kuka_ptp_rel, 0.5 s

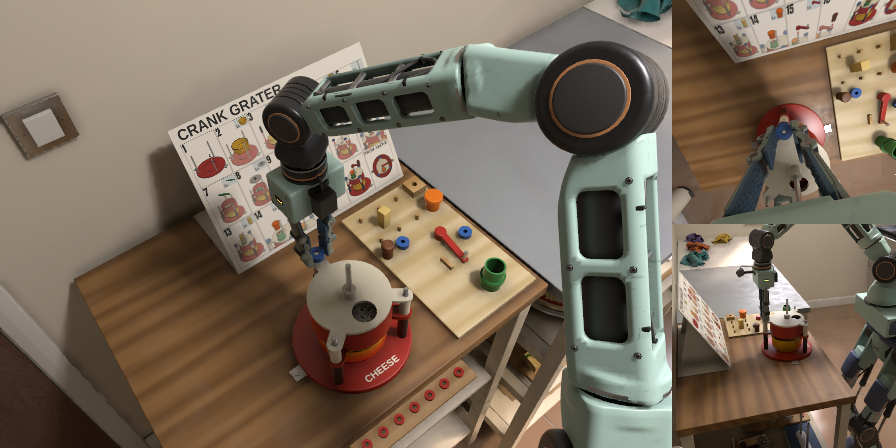R joints 40 39 56 97 -36 64 26, 531 -2 167, -1 0 -100, 3 -100 0, 25. Torso joints 396. Base. Camera 48 268 889, 54 -35 -77, -59 -81 -5

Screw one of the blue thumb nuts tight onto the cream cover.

PTP_REL {A1 -6.78, A2 -4.71, A3 -11.09, A4 0.01, A5 8.23, A6 -3.27, A7 46.44}
GRIP(17.6)
